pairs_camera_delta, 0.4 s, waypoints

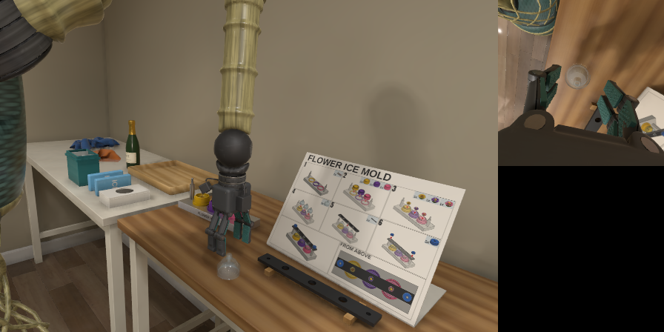R -46 183 769, -5 97 25, 65 -16 74, 76. Base. Camera 451, 6 -97 -25

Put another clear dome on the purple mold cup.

position x=+1 y=+12 z=-5 rotation rx=-0.2 ry=+0.0 rz=-0.1 | base forward=+0 left=+0 turn_left=+0.0
